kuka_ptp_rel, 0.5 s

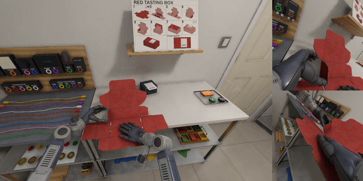R joints 96 -13 -97 101 30 -62 -52, 475 -21 773, 26 24 -94, 68 65 35, 30, tips 56 104 74, 27 143 97, 4 154 101, -17 144 98, -40 123 85. L joints 52 33 -60 76 97 -37 -7, 611 129 874, 22 -89 -40, -96 -13 -24, 79, tips 15 2 125, 21 -91 126, 4 -93 125, -12 -95 122, -27 -96 107. Torso joints 519. Base. Head -7 36. Camera 117 -9 1396, 81 -10 -58, -12 -99 0

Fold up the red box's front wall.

R: GRIP(14.6)
R: SET_ring({ring_x -0.5, ring_y 1.3, ring_z -0.2})
L: PTP_REL {A1 0.89, A2 0.77, A3 1.33, A4 -1.06, A5 1.90, A6 -3.45, A7 -1.86}
L: GRIP(79.3)
L: SET_thumb({thumb_x -0.2, thumb_y 7.0, thumb_z -1.8})
L: SET_index({index_x 0.0, index_y -6.0, index_z -0.8})
L: SET_middle({middle_x 0.0, middle_y -3.4, middle_z 0.0})
